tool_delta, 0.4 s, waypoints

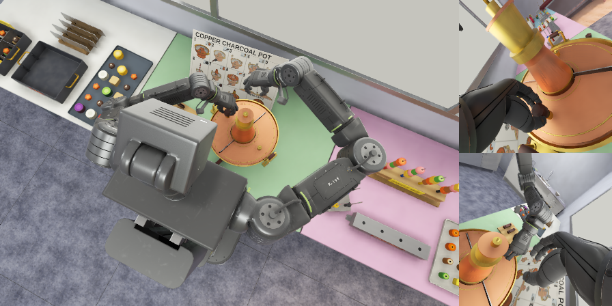R 89 851 450, -2 100 4, -93 -3 35, 30, tips 13 18 105, 20 61 105, 6 60 105, -9 34 55, -18 33 50. L -11 1028 453, 0 100 0, -99 0 10, 19, tips 13 -23 104, 20 -55 106, 6 -55 105, -8 -36 47, -18 -35 43. Base. Camera 1228, 0 96 26, 100 0 0

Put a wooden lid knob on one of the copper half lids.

R500500500500500500501t500499500i500500500m500500501r500500501l500500500 L500500509499500500485t502486496i499508498m500505498r500500500l501501501 B500500500
